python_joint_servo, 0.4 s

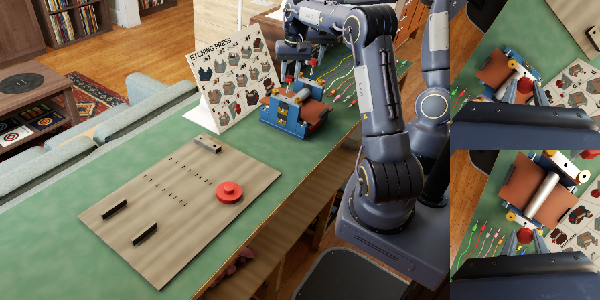R joints 6 25 16 83 -27 78 -112, 495 -235 215, 0 0 -100, 78 62 0, 32. L joints -49 50 -23 63 0 80 160, 494 -67 215, 0 1 -100, 79 62 0, 32. Torso joints 529. Base. Camera -12 892 773, 49 -60 -64, -77 -64 1
right.servo_j([0.098, 0.430, 0.282, 1.450, -0.472, 1.366, -1.957])
right.gripper.move(0.032)
left.servo_j([-0.855, 0.869, -0.409, 1.103, 0.006, 1.403, 2.786])
left.gripper.move(0.032)
torso.move(0.529)
base.move(0.000, 0.000, 0.000)

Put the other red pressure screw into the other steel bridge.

right.servo_j([0.114, 0.448, 0.274, 1.486, -0.482, 1.307, -1.960])
right.gripper.move(0.000)
left.servo_j([-0.850, 0.889, -0.409, 1.137, 0.012, 1.348, 2.790])
left.gripper.move(0.000)
